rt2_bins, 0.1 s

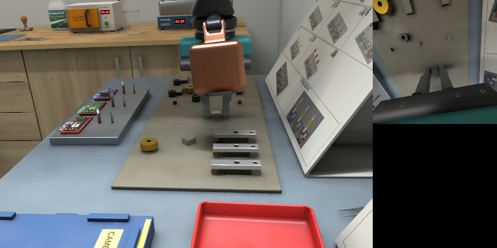R 890 -72 21, 0 0 -100, 97 -23 0, 22. Camera 769 -625 230, 11 92 -38, 99 -14 -5

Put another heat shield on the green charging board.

0 128 128 129 128 128 128 187
